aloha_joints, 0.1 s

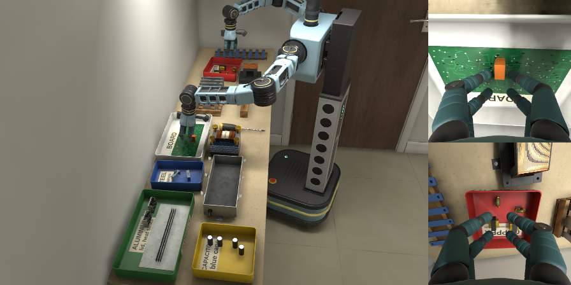R joints 107 23 -105 87 -73 82 138, 497 -59 129, -1 4 -100, -21 98 4, 22, tips 19 -19 131, 19 19 131, -19 18 131, -19 -19 131. L joints 94 96 -102 86 -89 73 100, 398 593 38, 15 1 -99, -34 94 -4, 25, tips 18 21 131, 19 -21 131, -19 -21 131, -19 21 131. Torso joints 639. Base. Camera -364 1672 1069, 39 -67 -64, -88 -47 -5
[1.638, 1.669, -1.784, 1.499, -1.548, 1.276, 1.744, 0.23, 0.018, 0.021, 0.131, 0.019, -0.021, 0.131, -0.019, -0.021, 0.131, -0.019, 0.021, 0.131, 1.868, 0.406, -1.827, 1.514, -1.266, 1.424, 2.409, 0.20, 0.019, -0.019, 0.131, 0.019, 0.019, 0.131, -0.019, 0.018, 0.131, -0.019, -0.019, 0.131, 0.639, 0.000, 0.000, 0.000]

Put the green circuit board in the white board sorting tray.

[1.645, 1.672, -1.774, 1.503, -1.551, 1.291, 1.745, 0.23, 0.018, 0.021, 0.131, 0.019, -0.021, 0.132, -0.019, -0.021, 0.132, -0.019, 0.020, 0.131, 1.868, 0.406, -1.827, 1.514, -1.266, 1.424, 2.409, 0.25, 0.019, -0.025, 0.131, 0.019, 0.025, 0.131, -0.019, 0.025, 0.131, -0.019, -0.025, 0.131, 0.639, 0.000, 0.000, 0.000]
